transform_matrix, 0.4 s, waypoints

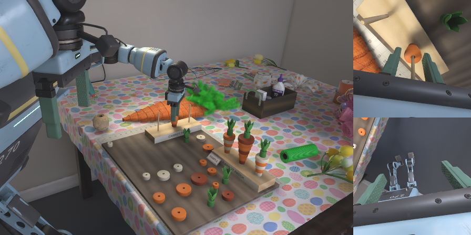R 378 -210 454, 0 0 -100, 0 -100 0, 110. L 485 521 96, 0 0 -100, -15 -99 0, 43. Base. Camera 610 -663 704, -9 88 -46, 99 12 5
right matrix: 1.000 0.001 -0.004 0.378 0.001 -1.000 0.001 -0.210 -0.004 -0.001 -1.000 0.454; gripper: 0.110
left matrix: 0.989 -0.150 -0.003 0.485 -0.150 -0.989 -0.003 0.521 -0.003 0.003 -1.000 0.096; gripper: 0.043
base: 0.000 0.000 0.000

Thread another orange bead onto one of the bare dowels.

right matrix: 1.000 0.001 -0.004 0.378 0.001 -1.000 0.001 -0.210 -0.004 -0.001 -1.000 0.455
left matrix: 0.991 -0.131 -0.005 0.510 -0.131 -0.991 -0.012 0.496 -0.003 0.013 -1.000 0.120; gripper: 0.035
